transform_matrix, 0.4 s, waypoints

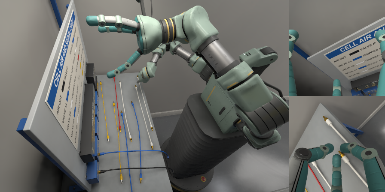R 421 -473 938, 5 -61 -79, -14 78 -61, 15, tips 0 -15 147, 14 8 147, -14 8 147. L 655 39 1536, 98 0 -17, 0 -100 0, 142, tips 0 82 147, 71 -41 147, -71 -41 147. Base. Camera 639 403 1732, -19 -65 -74, -98 20 8
right matrix: -0.989 -0.138 0.050 0.421 -0.140 0.780 -0.611 -0.473 0.046 -0.611 -0.790 0.938; gripper: 0.015; thumb: 0.000 -0.015 0.147; index: 0.014 0.008 0.147; middle: -0.014 0.008 0.147
left matrix: 0.174 0.000 0.985 0.655 -0.004 -1.000 0.001 0.039 0.985 -0.004 -0.174 1.536; gripper: 0.142; thumb: 0.000 0.082 0.147; index: 0.071 -0.041 0.147; middle: -0.071 -0.041 0.147
base: 0.000 0.000 0.000

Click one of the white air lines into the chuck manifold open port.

right matrix: -1.000 -0.011 0.004 0.424 -0.011 0.724 -0.690 -0.534 0.005 -0.690 -0.724 0.908; middle: -0.014 0.008 0.146
left matrix: 0.176 0.000 0.984 0.655 -0.002 -1.000 0.001 0.040 0.984 -0.002 -0.176 1.535
